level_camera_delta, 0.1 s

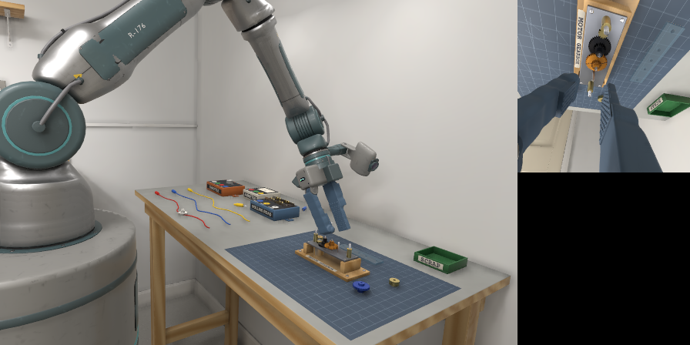R 197 251 771, 35 88 -32, 83 -13 54, 33. Base. Camera 344, 1 17 98, 100 -4 0

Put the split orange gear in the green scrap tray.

R499510502500500501500 B500500500
